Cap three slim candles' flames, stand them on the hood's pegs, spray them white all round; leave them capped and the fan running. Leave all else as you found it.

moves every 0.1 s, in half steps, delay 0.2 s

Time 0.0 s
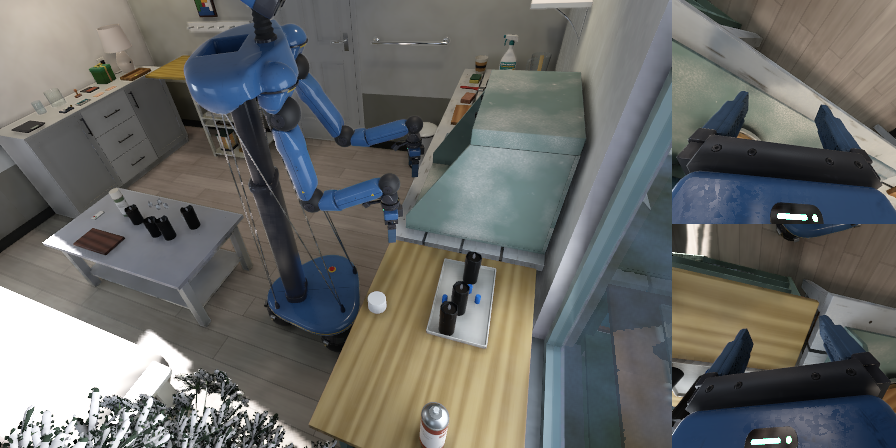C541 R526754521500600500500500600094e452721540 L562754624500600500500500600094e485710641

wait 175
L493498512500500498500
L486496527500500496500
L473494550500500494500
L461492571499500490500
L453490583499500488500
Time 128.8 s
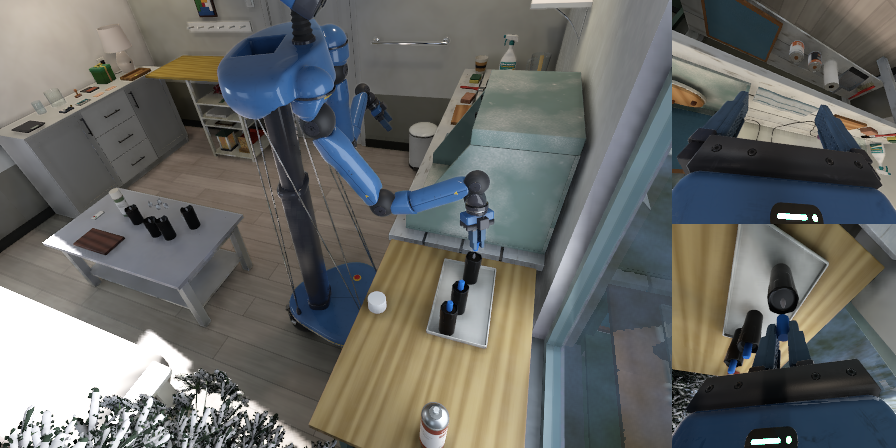C541 R593736476506597476596501527017e518708511 L543737707556582494510500600094e486721641

hold
hold
hold
R500500500
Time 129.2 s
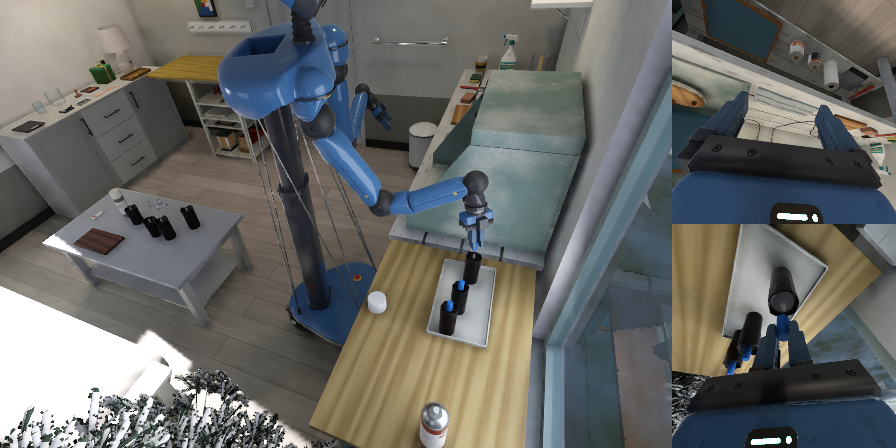C541 R593736476507597477596500528017e518708510 L543737707556582494510500600094e486721641

hold
hold
hold
hold
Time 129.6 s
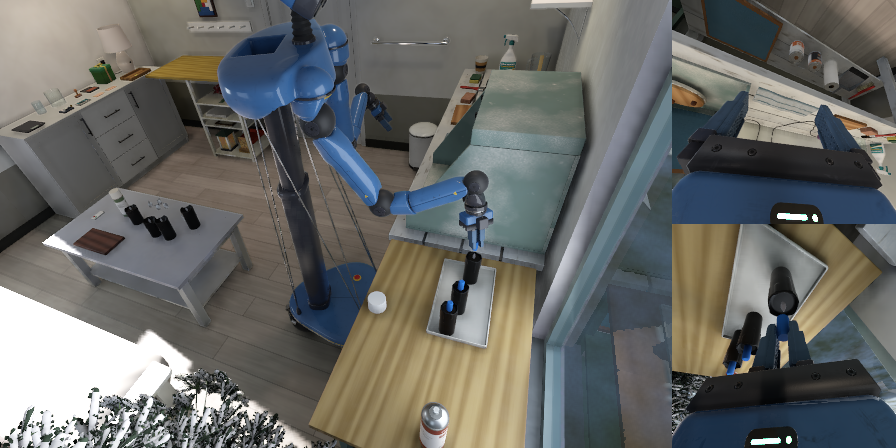C541 R593736476507597477596500528017e518708510 L543737707556582494510500600094e486721641

hold
hold
hold
hold
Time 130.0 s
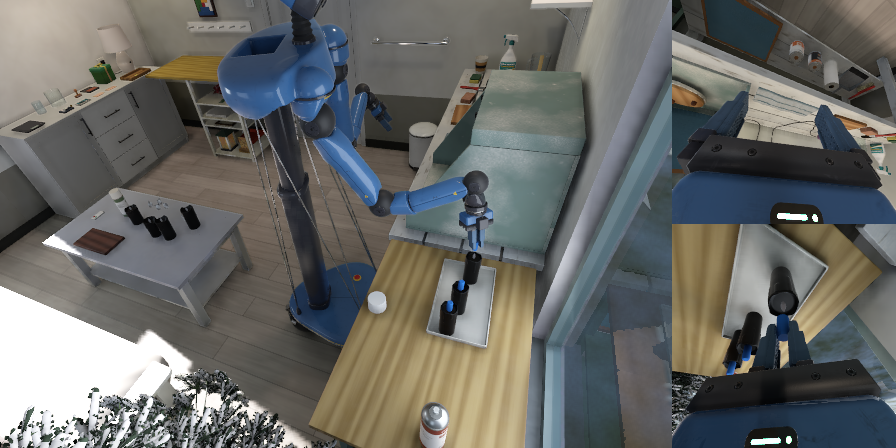C541 R593736476507597477596500528017e518708510 L543737707556582494510500600094e486721641

hold
hold
hold
hold
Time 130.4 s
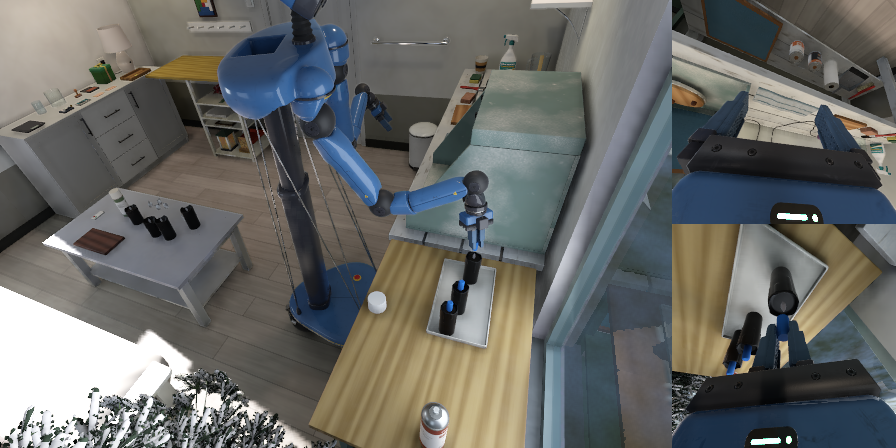C541 R593736476507597477596500528017e518708510 L543737707556582494510500600094e486721641

hold
hold
hold
hold
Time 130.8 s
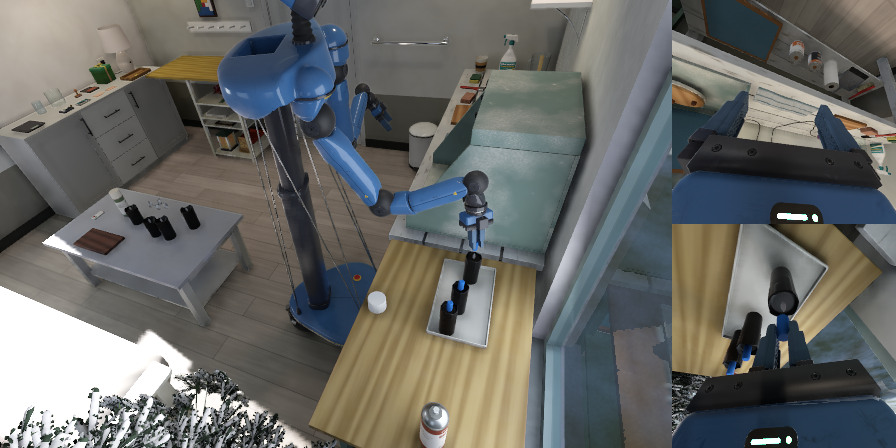C541 R593736476507597477596500528017e518708510 L543737707556582494510500600094e486721641

hold
hold
hold
hold
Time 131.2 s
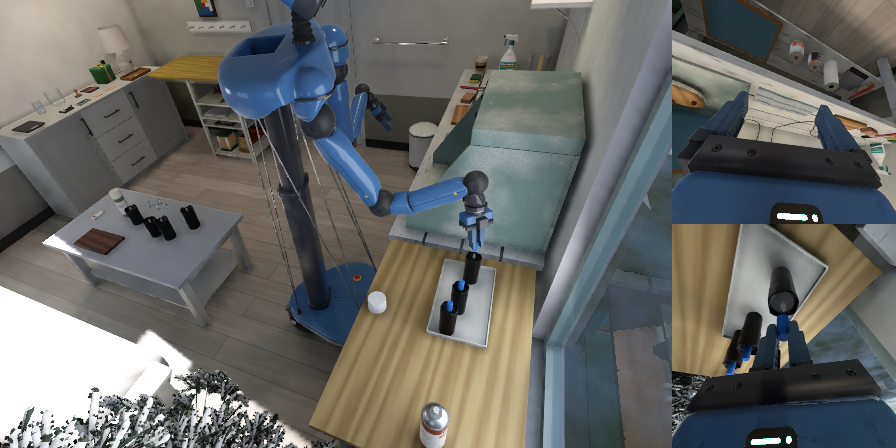C541 R593736476507597477596500528017e518708510 L543737707556582494510500600094e486721641

hold
hold
hold
hold
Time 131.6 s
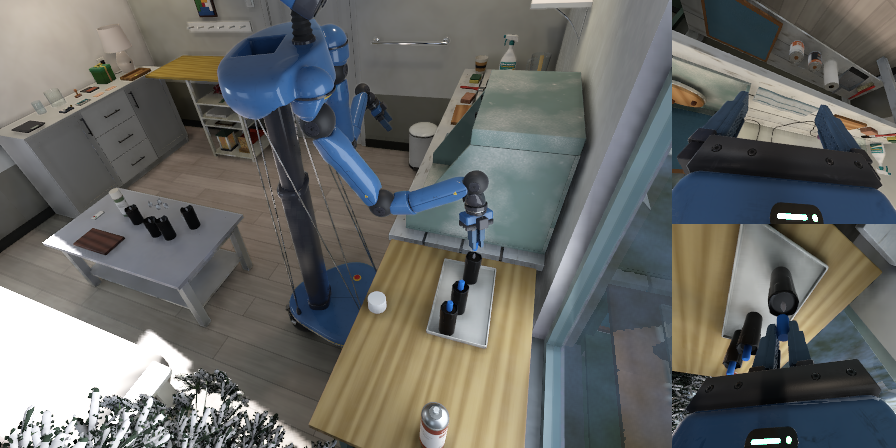C541 R593736476507597477596500528017e518708510 L543737707556582494510500600094e486721641

hold
hold
hold
hold
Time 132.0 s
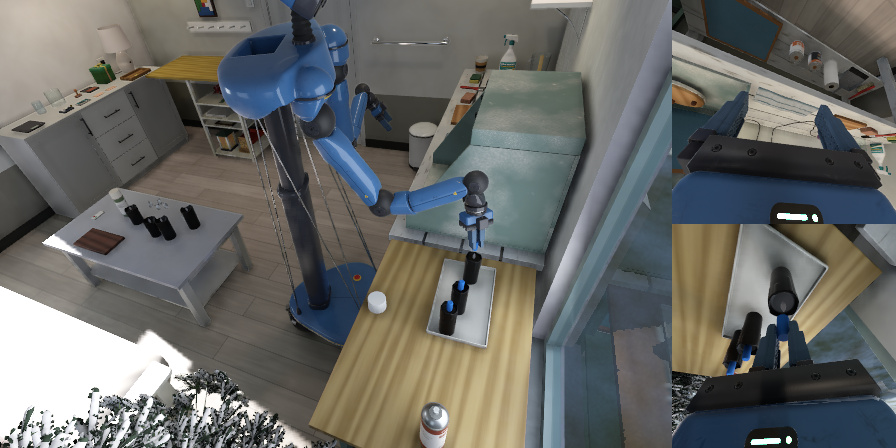C541 R593736476507597477596500528017e518708510 L543737707556582494510500600094e486721641

hold
hold
hold
hold
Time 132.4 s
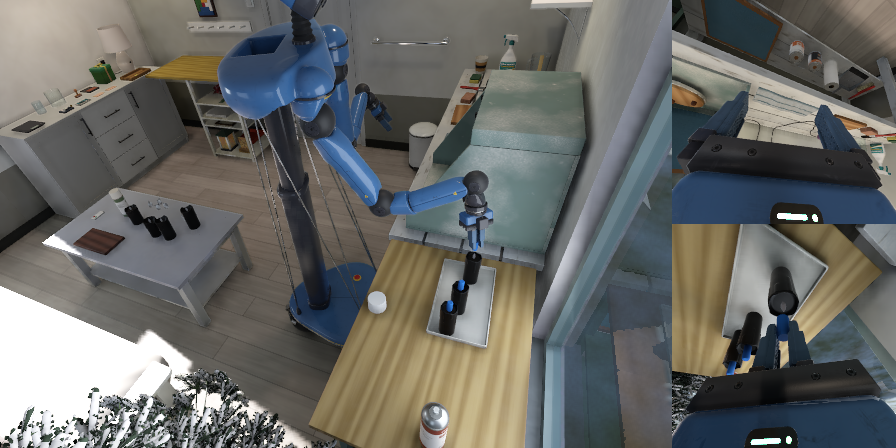C541 R593736476507597477596500528017e518708510 L543737707556582494510500600094e486721641

hold
R502514500
R506528499498502500500
R504532501
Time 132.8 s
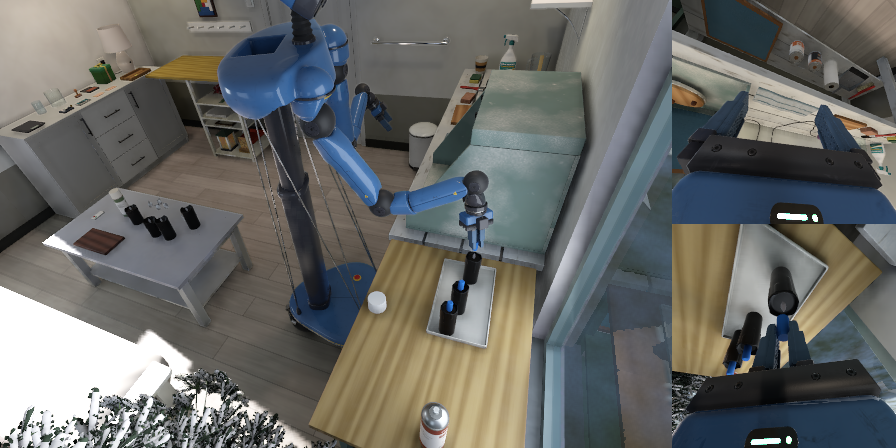C541 R593736476507597477596500528017e517708510 L543737707556582494510500600094e486721641

R500530500
R498528500
R498526500
R500522500
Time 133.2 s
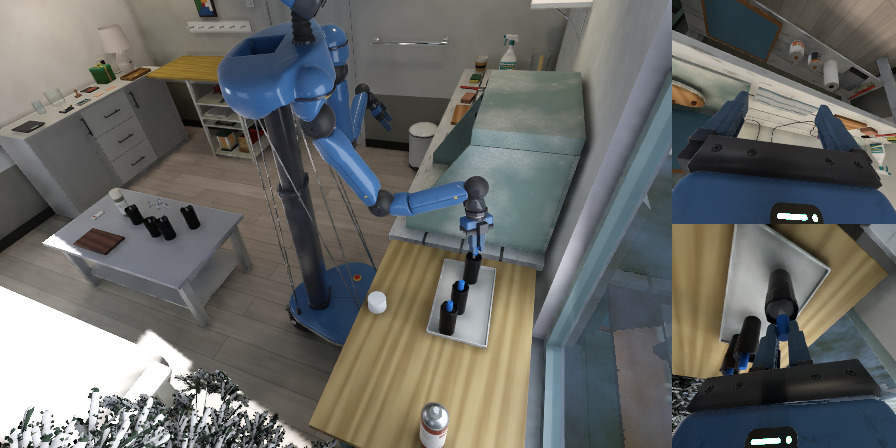C541 R594743476506597476596500527017e516709511 L543737707556582494510500600094e486721641

R500520500
R500518500
R500516500
R500516500
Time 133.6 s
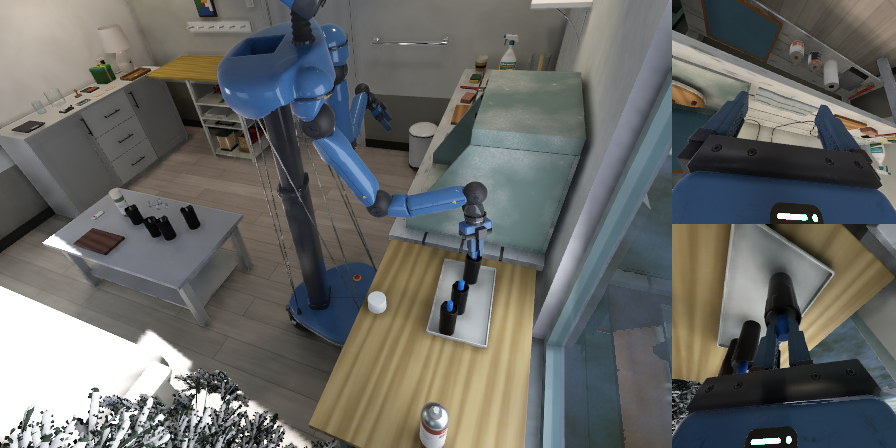C541 R594747476507597476596500527017e515709511 L543737707556582494510500600094e486721641

hold
R500510500
R500502500
R500494500
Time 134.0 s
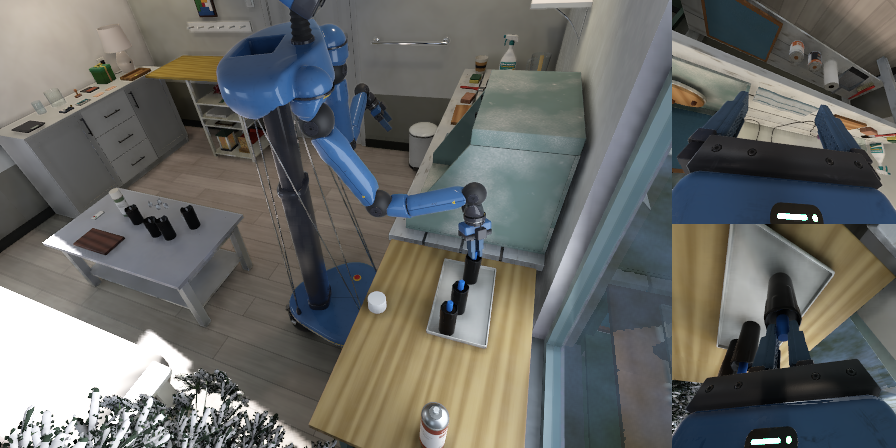C541 R594747476507597475596500527017e515709511 L543737707556582494510500600094e486721641

R500488500
hold
hold
hold
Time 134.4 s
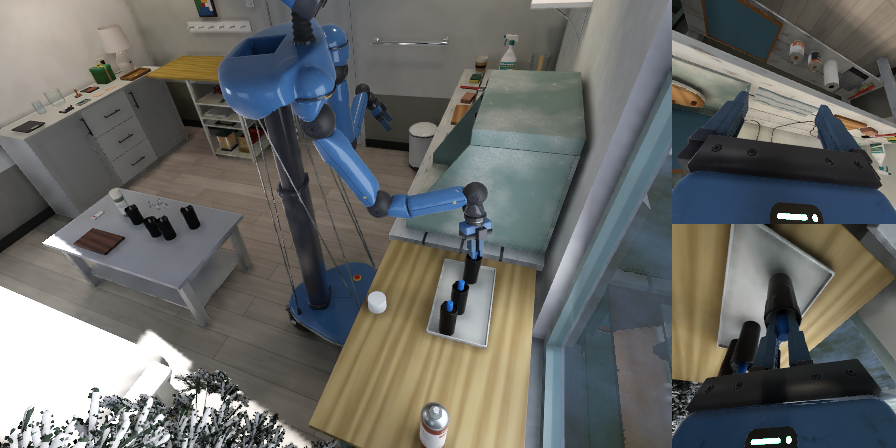C541 R594746476506597476596500527017e516709511 L543737707556583494510500600094e486721641

hold
hold
hold
R500498500
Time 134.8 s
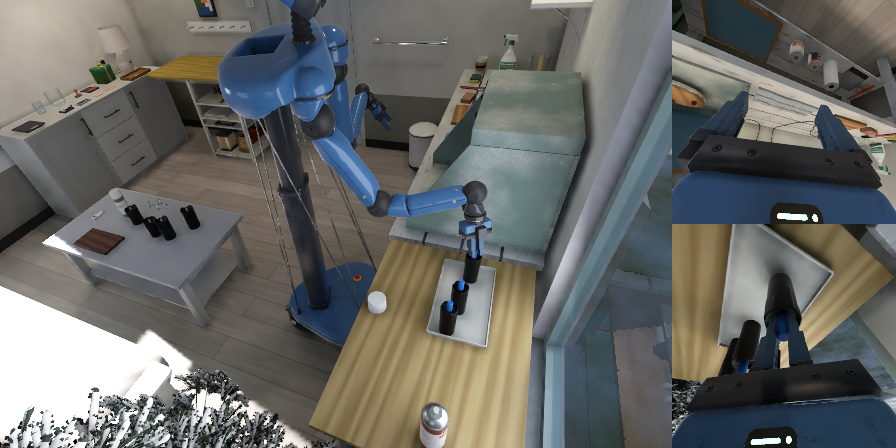C541 R594746476507597476596500527017e516709511 L543737707556582494510500600094e486721641

hold
hold
hold
hold
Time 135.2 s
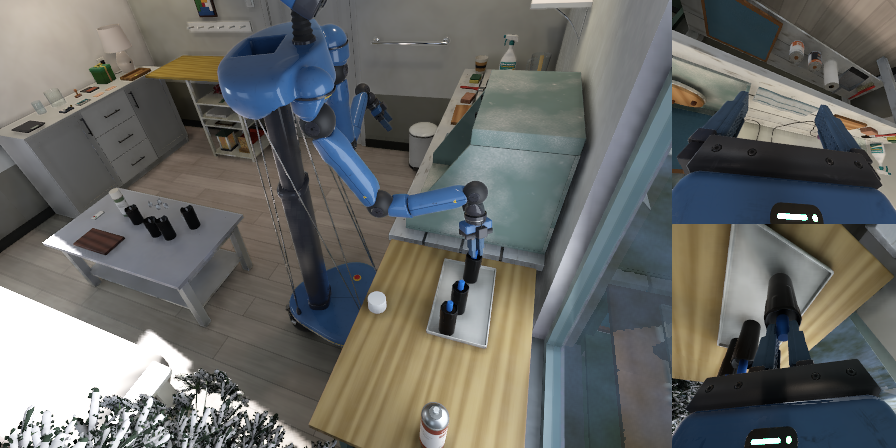C541 R594746476506597476596500527017e516709511 L543737707556582494510500600094e486721641

hold
hold
hold
hold
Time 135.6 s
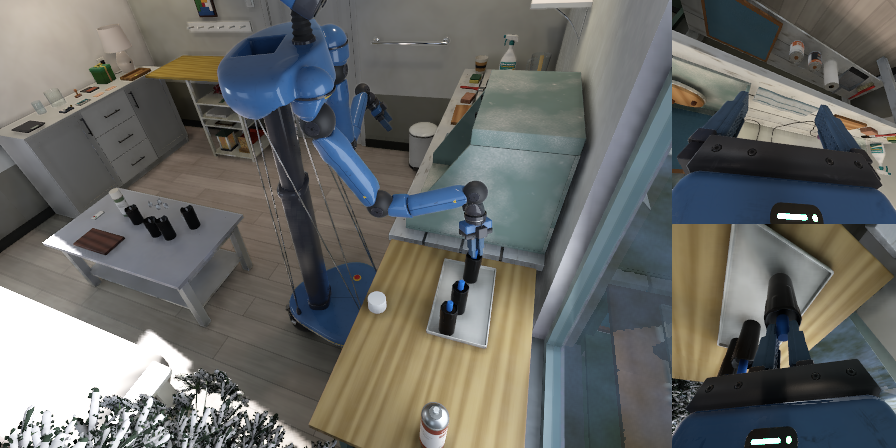C541 R594746476506597476596500527017e516709511 L543737707556582494510500600094e486721641

hold
hold
hold
hold
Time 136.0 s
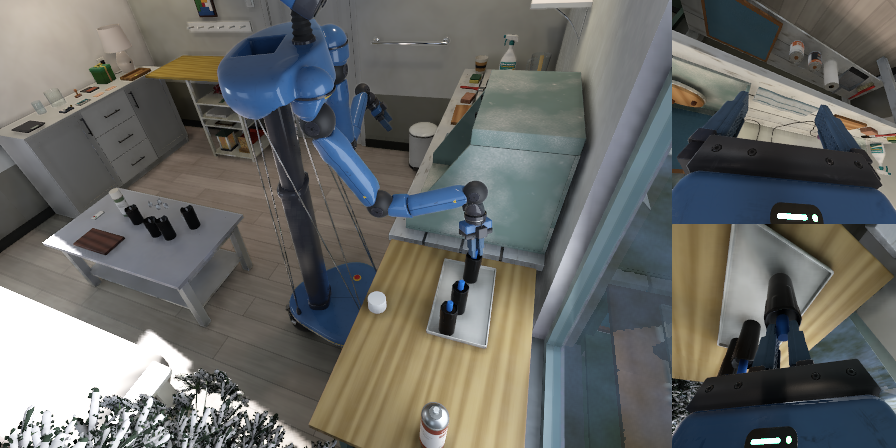C541 R594746476507597476596500527017e516709511 L543737707556582494510500600094e486721641

hold
hold
hold
hold
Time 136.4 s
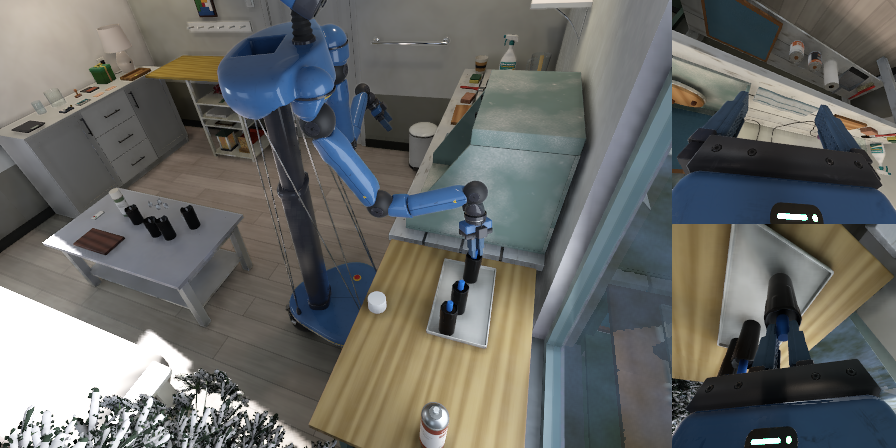C541 R594746476506597476596500527017e516709511 L543737707556582494510500600094e486721641

hold
hold
hold
hold
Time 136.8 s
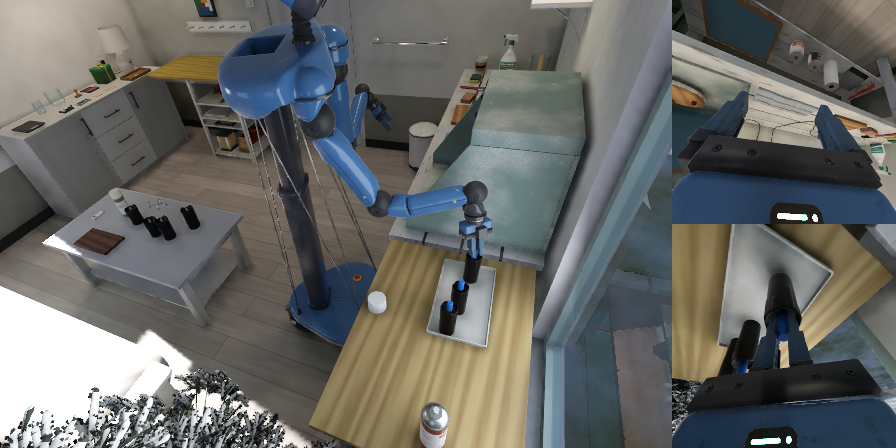C541 R594746476506597476596500527017e516709511 L543737707556582494510500600094e486721641

hold
hold
hold
hold
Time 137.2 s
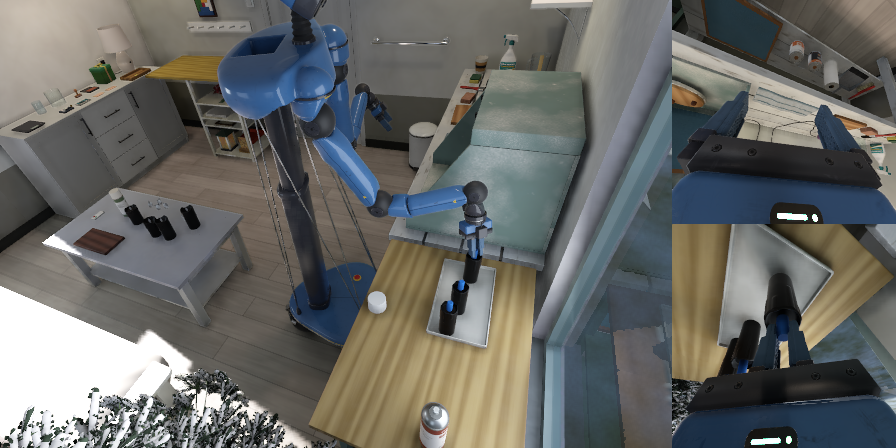C541 R594746476506597476596500527017e516709511 L543737707556582494510500600094e486721641

hold
hold
hold
hold
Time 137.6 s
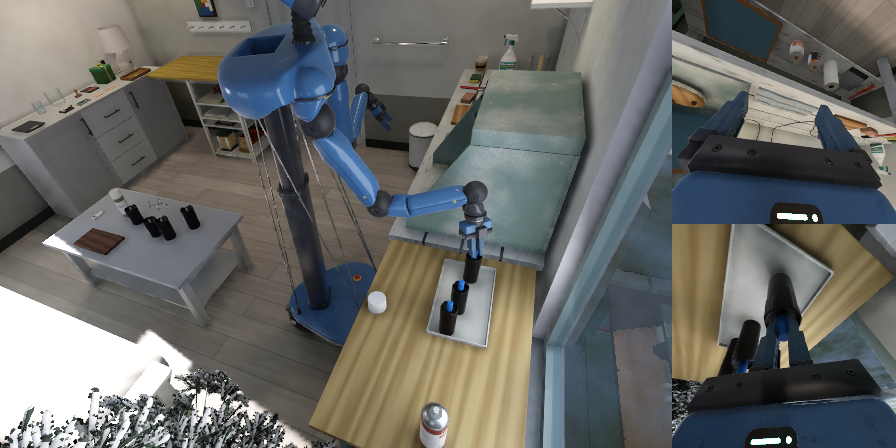C541 R594746476506597476596500527017e516709511 L543737707556582494510500600094e486721641

hold
hold
R500508500
R500516500
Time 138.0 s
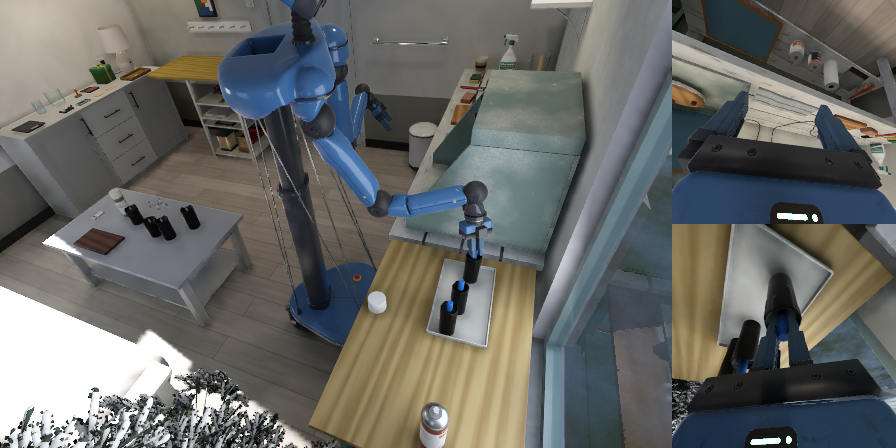C541 R594746476506597476596500527017e516709511 L543737707556582494510500600094e486721641

hold
R500502500500500500540
R500502500500500500540
R500502500500500500540
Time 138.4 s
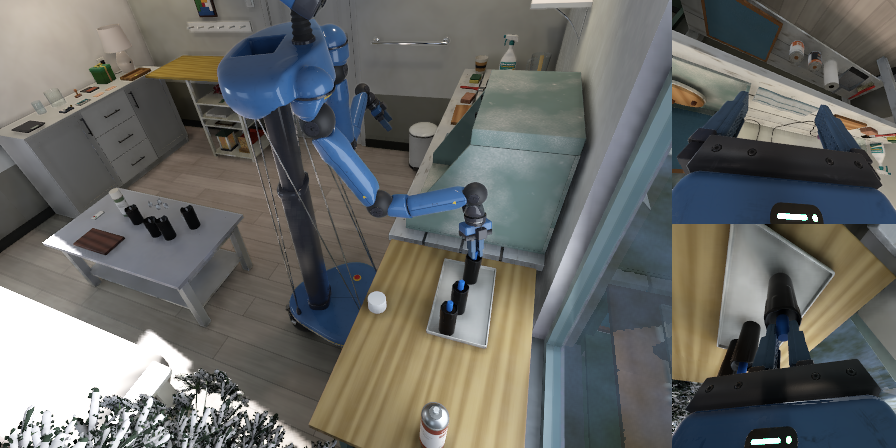C541 R594747476507597476596500527017e515709511 L543737707556582494510500600094e486721641

R500502500500500500540
R500498500500500500533
hold
hold
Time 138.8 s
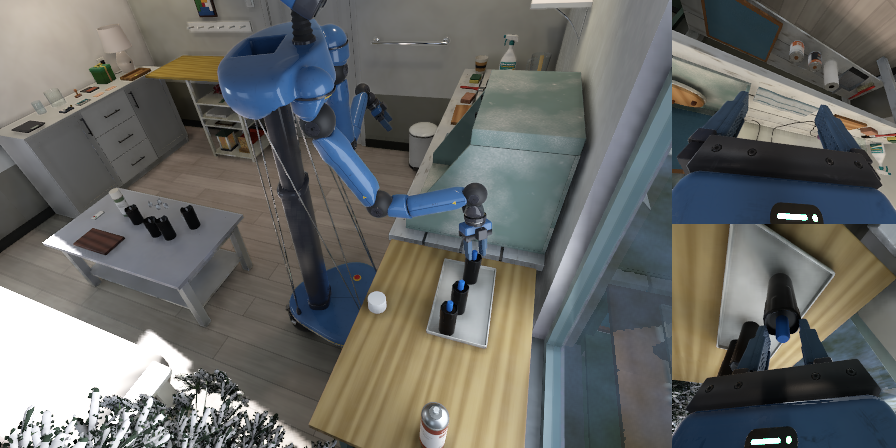C541 R594748476506597476596500527049e515709511 L543737707556583494510500600094e486721641

hold
hold
R500504498498498498500
R501510496491494497500
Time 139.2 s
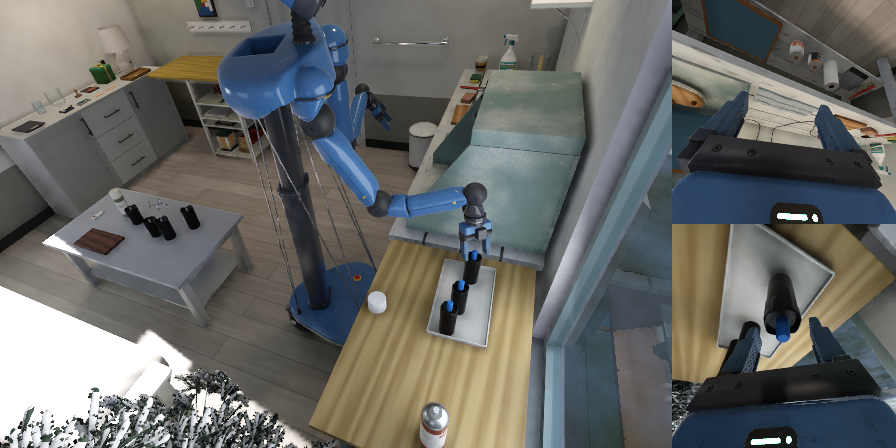C541 R594747476506597476596500527068e515709511 L543737707556582494510500600094e486721641

R501518496485492494500
R501526494481490493500
R501536494479490493500
R501544496483490495500
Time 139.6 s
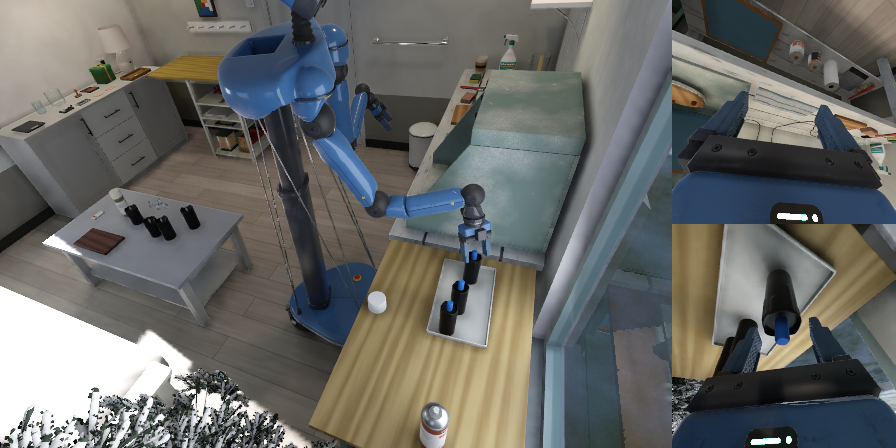C541 R594751475511594468595500531068e511712514 L543737707556582494510500600094e486721641

R502540498489494496500
R502530498495498497497
R500518500
R500508500
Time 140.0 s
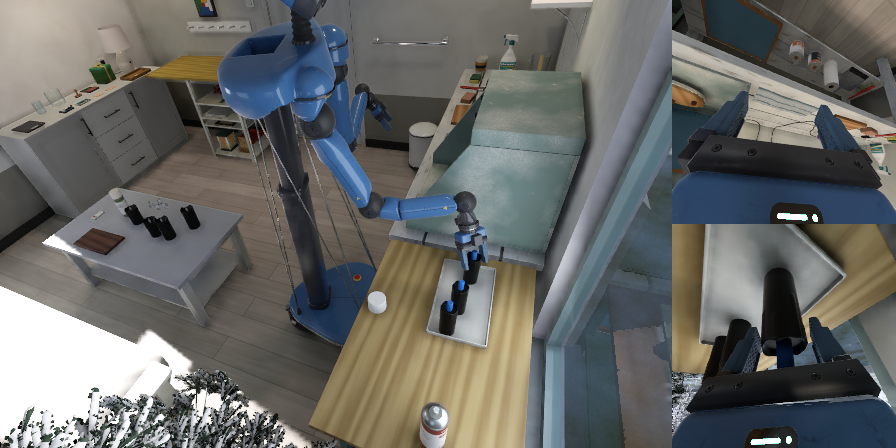C541 R595759474516590459593500537068e508714516 L543737707556582494510500600094e486721641

hold
hold
R498500500500500500480
hold
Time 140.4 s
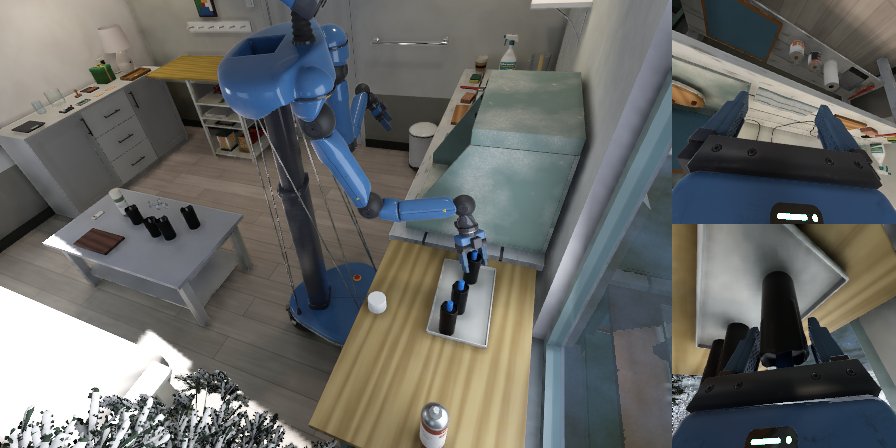C541 R595761474516590459593500537065e507714516 L543737707556582494510500600094e486721641

hold
R500500500
hold
hold
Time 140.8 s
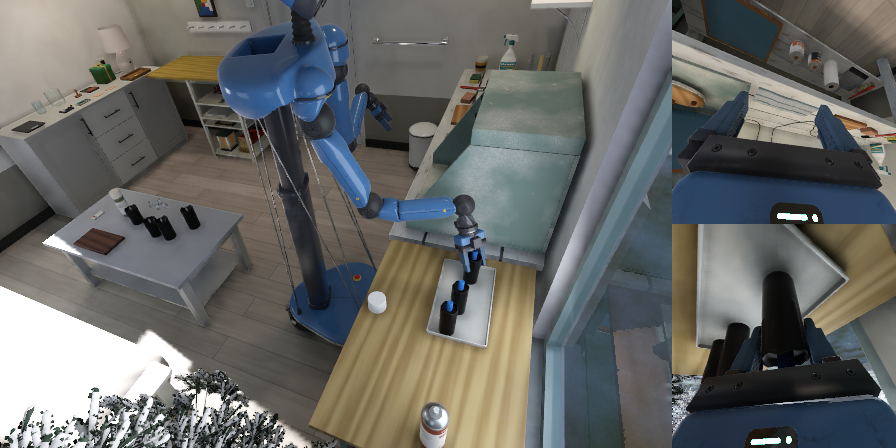C541 R595761474517590459593500537054e507714516 L543737707556582494510500600094e486721641

hold
hold
hold
R500486500
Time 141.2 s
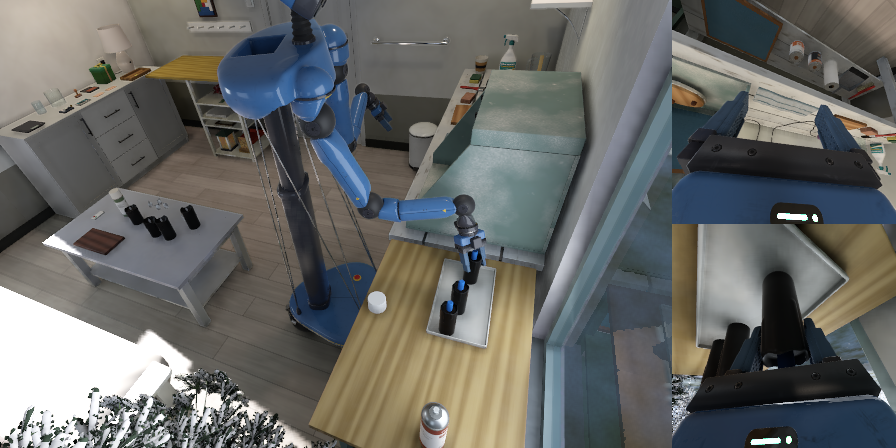C541 R595761474516590459593500537054e507714516 L543737707556582494510500600094e486721641

R497470505
R481454521500494500500
R464450542500486502500
R449456561500480500500
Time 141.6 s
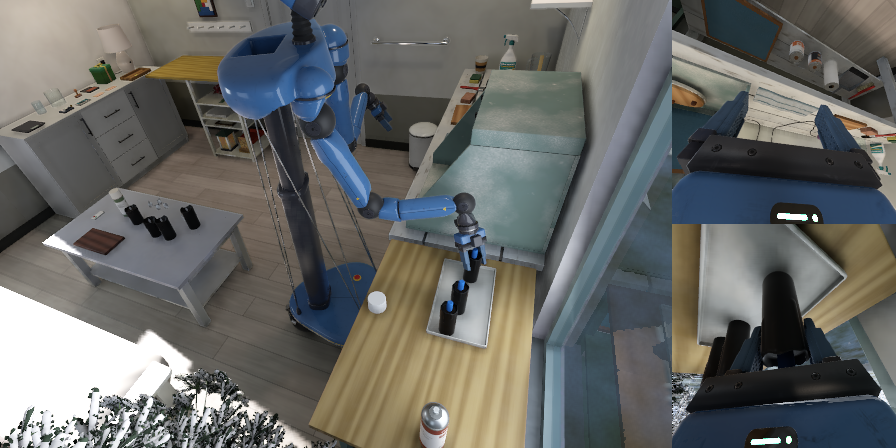C541 R594757475517590459593500538054e506715516 L543737707556583494510500600094e486721641

R437466573500476500500
R432472578500474500500
R434476580500474500500
R434478582502474502500
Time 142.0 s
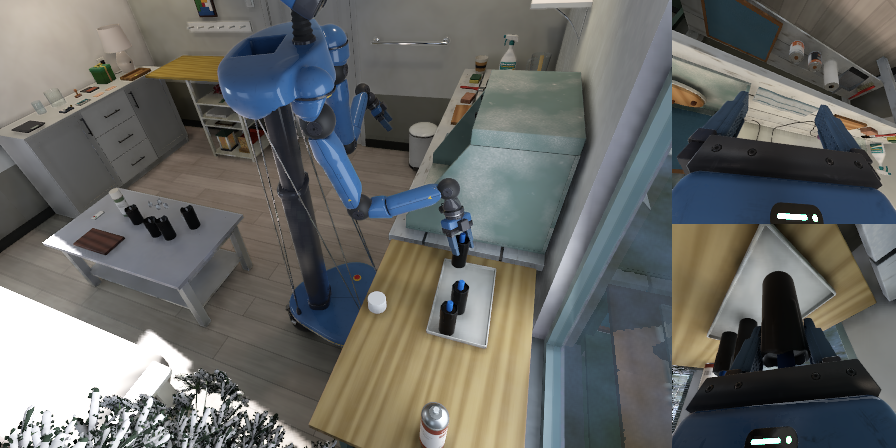C541 R582748489523590462585500552054e491719522 L543737707556582494510500600094e486721641

R434480582502474502500
R434480582500472500500
R432480582500472500500
R433478584502474500500
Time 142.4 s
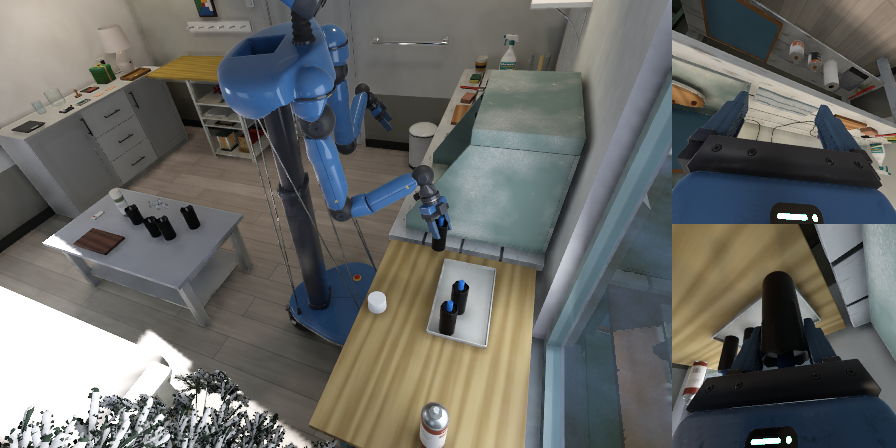C541 R568743507530590468573500568054e474722524 L543737707556583494510500600094e486721641

R435478586502474500500
R437480587502474502500
R441480589502472502500
R448480592502472500500
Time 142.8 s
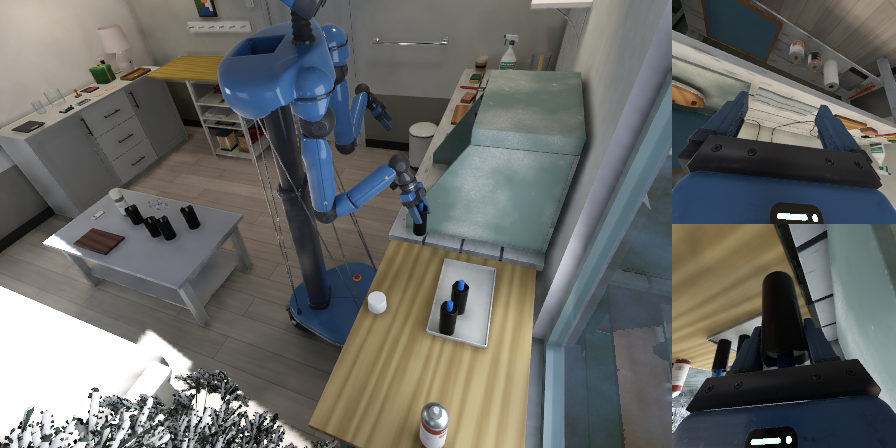C541 R553738526536590475558499581054e462721521 L543737707556582494510500600094e486721641

R457480596502472500500
R478482603502470500500
R503488605502470502500
R535496602502472502500
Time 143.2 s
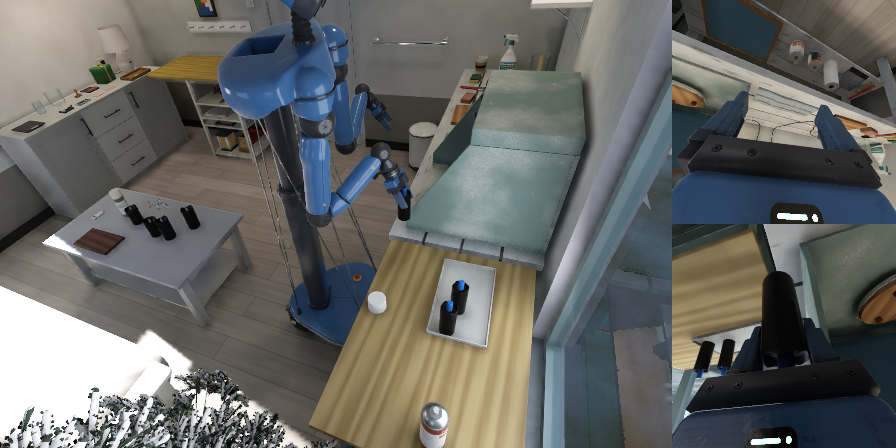C541 R542734546541590484540499592054e462721517 L543737707556582494510500600094e486721641

R561502591500474500500
R578506581500476500500
R585506571500478500500
R588506565500478500500
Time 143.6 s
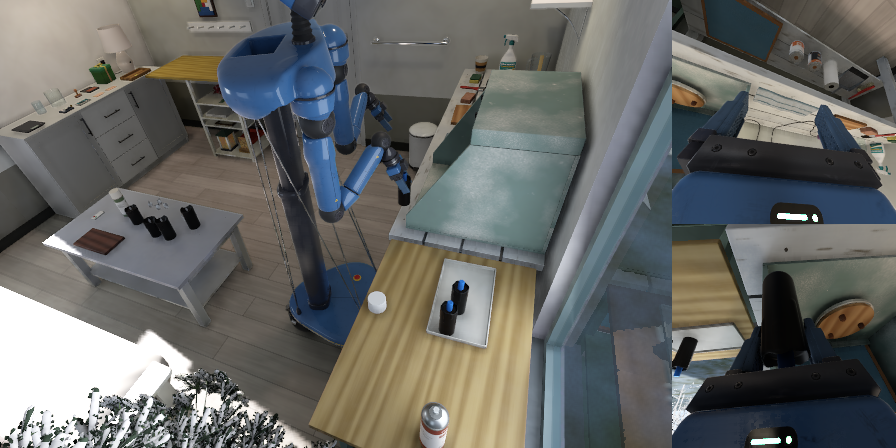C541 R551733567542590493520499598054e476721528 L543737707556582494510500600094e486721641

R591508560500478498500
R592508558500480498500
R594508556500480498500
R596508555502478500500
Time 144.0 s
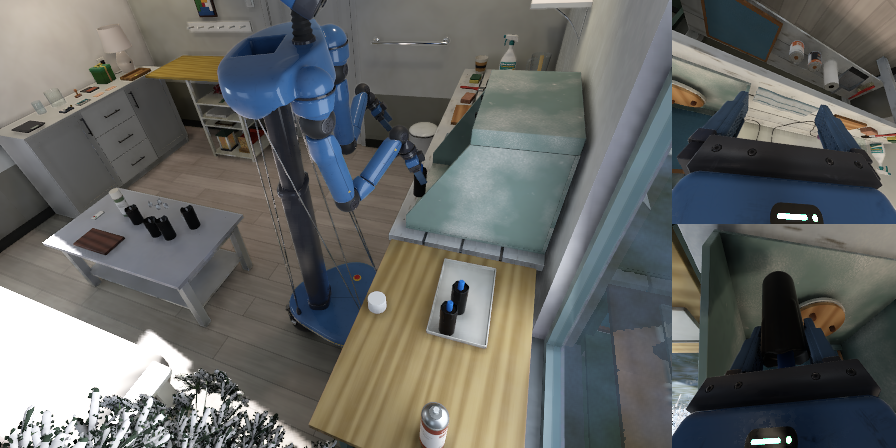C541 R571735581543590499504500600054e491718539 L543737707556582494510500600094e486721641

R598508555502476500500
R596506553500478498500
R596506553500478498500
R596506553500476498500
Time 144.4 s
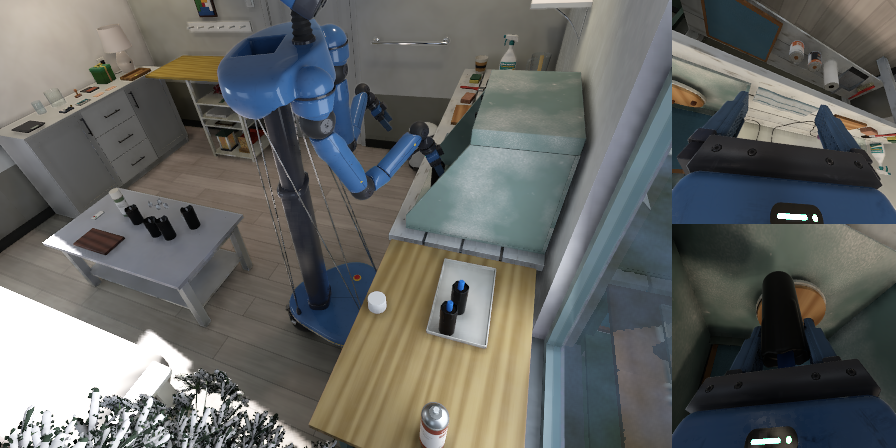C541 R591737593542590506487500599054e507711548 L543737707556582494510500600094e486721641

R595506551500476498500
R591504548502478498500
R584504543502480498500
R564502532500484500500
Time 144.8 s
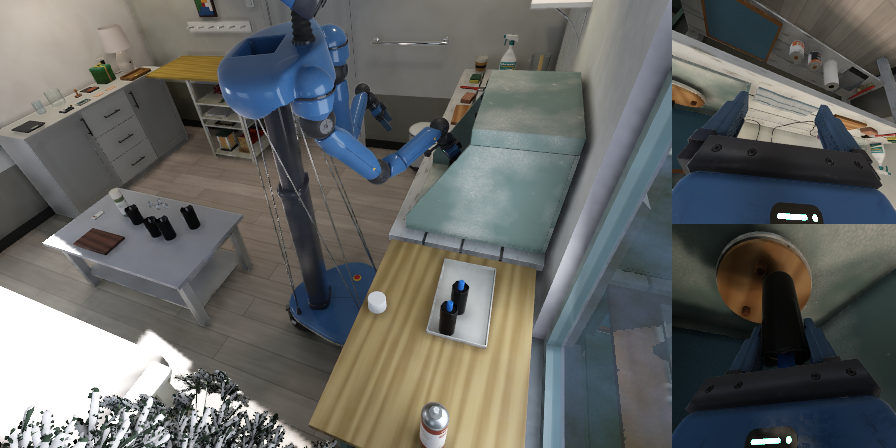C541 R612739604541590512470500595054e523698556 L543737707556582494510500600094e486721641

R540500522500490500500
R520498509
hold
hold
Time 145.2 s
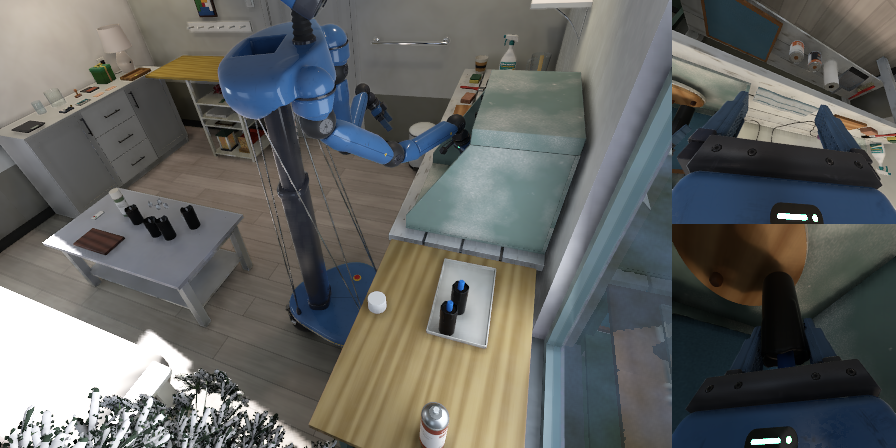C541 R624740611540590517461500592054e531689560 L543737707556583494510500600094e486721641

hold
R500500500
hold
hold
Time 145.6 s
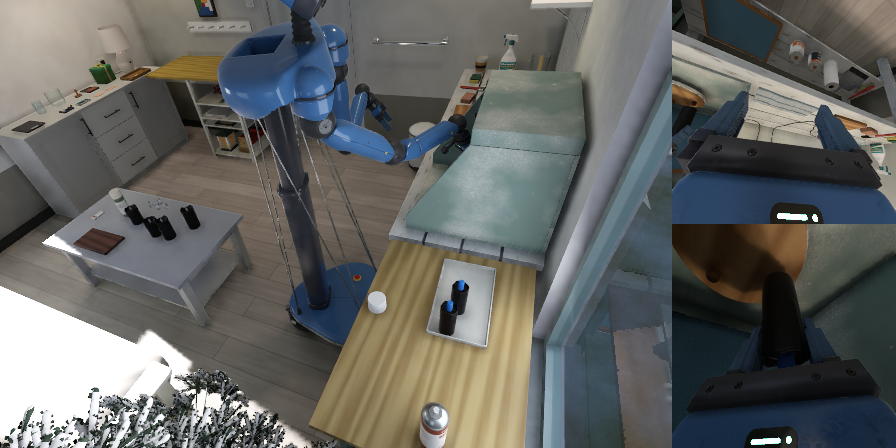C541 R624740611540590517461500592054e532688560 L543737707556582494510500600094e486721641

hold
hold
hold
hold
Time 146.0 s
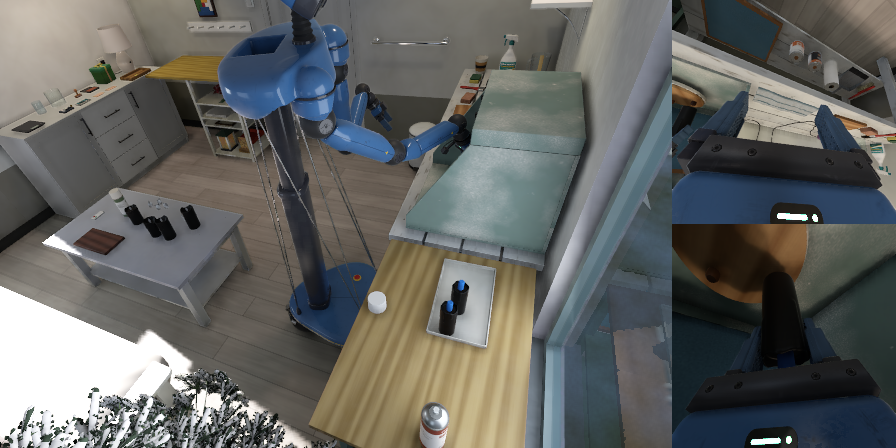C541 R624740611540590517461500592054e532688560 L543737707556582494510500600094e486721641

hold
hold
hold
hold
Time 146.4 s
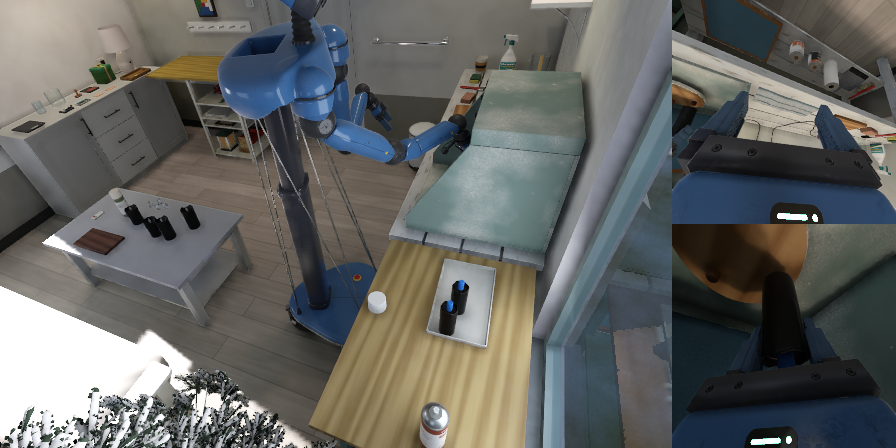C541 R624740611540590517461500592054e532688560 L543737707556582494510500600094e486721641

hold
hold
hold
hold
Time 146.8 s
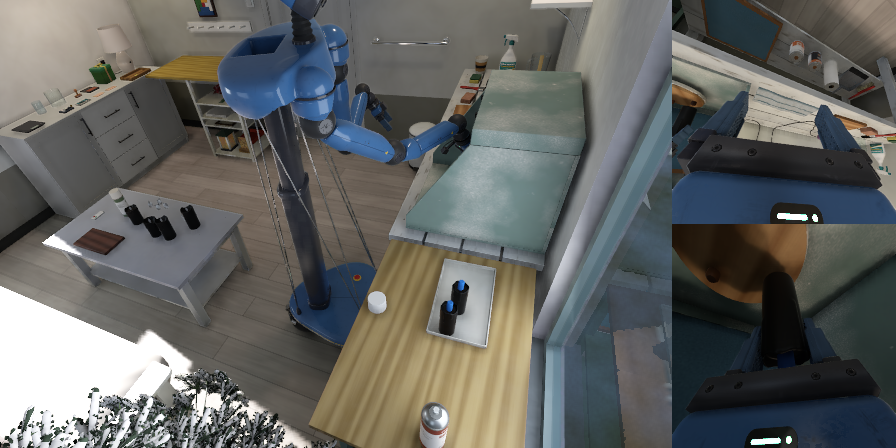C541 R624740611540590517461500592054e532688560 L543737707556582494510500600094e486721641

hold
hold
hold
hold
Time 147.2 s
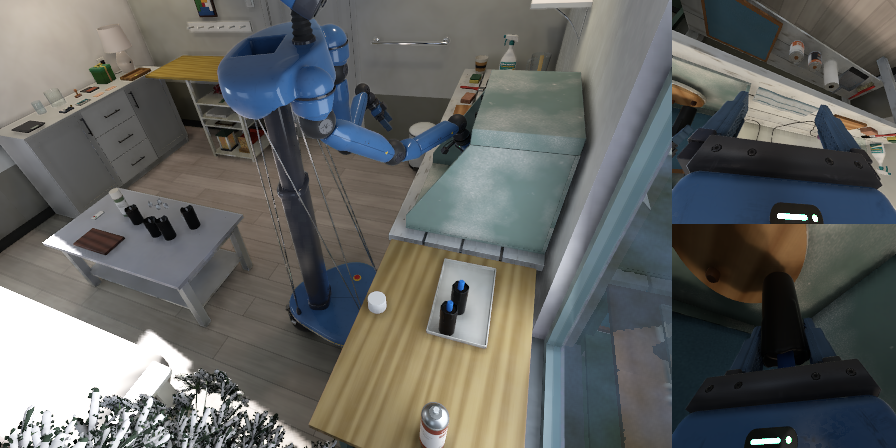C541 R624740611540590517461500592054e532688560 L543737707556582494510500600094e486721641

hold
hold
hold
hold
